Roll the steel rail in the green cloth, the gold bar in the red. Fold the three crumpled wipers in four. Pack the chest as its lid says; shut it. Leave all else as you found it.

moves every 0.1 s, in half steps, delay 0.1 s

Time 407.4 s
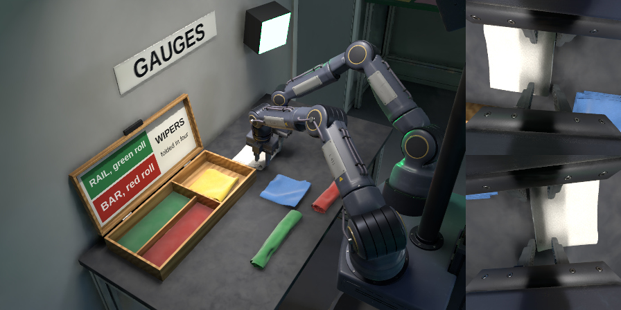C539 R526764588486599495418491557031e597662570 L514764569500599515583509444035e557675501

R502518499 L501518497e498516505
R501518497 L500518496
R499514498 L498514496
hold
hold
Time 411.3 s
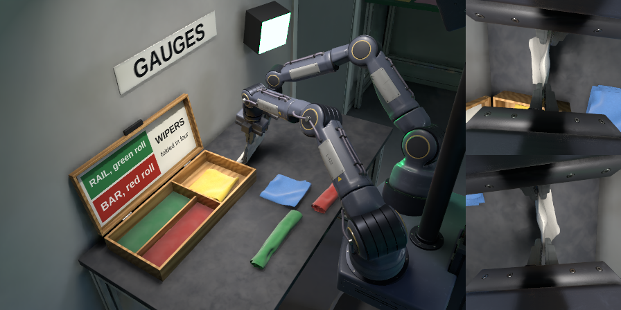C539 R516744595476597502421479557006e598656567 L503744576490597522581521445004e553673499

R485444505506502508500 L485446505504500509500e499496498
R487448504505502506500 L487446504506500508500e497490495
R487448502505502506500 L486446503505500506500e494492492
R489450501505502506500 L487450500505500506500
R491456500503500505500 L490458498505500506500
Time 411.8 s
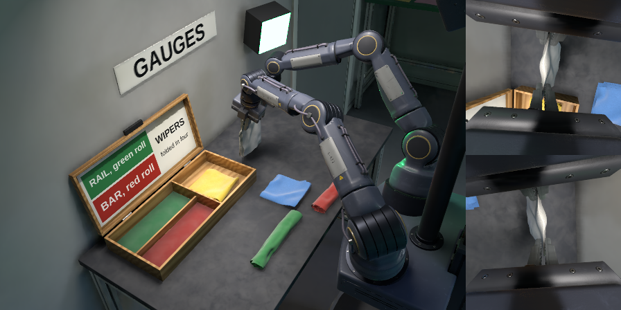C539 R511728597468594508424469557006e600651564 L499728579482595527579530446004e553670497

R493462499503500505500 L493462499
R495478498 L496478497502500504500
L498492496
R501498497
hold
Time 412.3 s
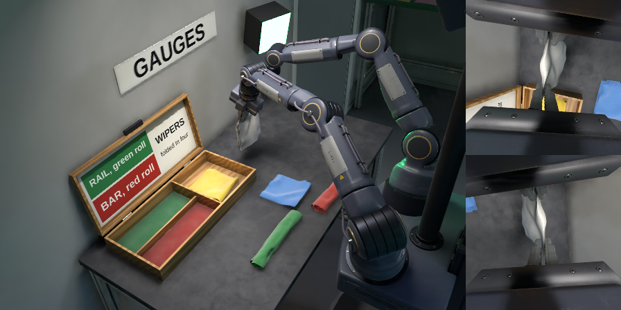C539 R510720597465593510425466557006e601649562 L497721579479593530578534447004e553667496

hold
hold
hold
hold
hold
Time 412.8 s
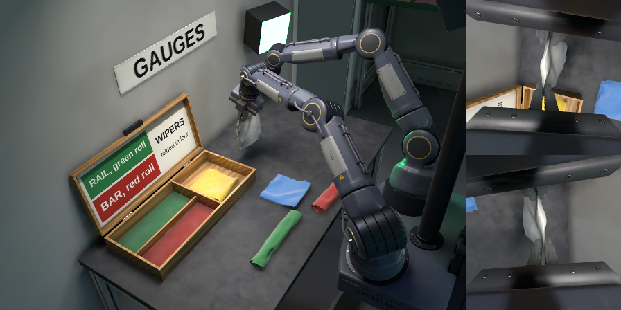C539 R510720597465593510425466557006e601649562 L497721579479593530578534447004e553667496

hold
hold
hold
hold
hold
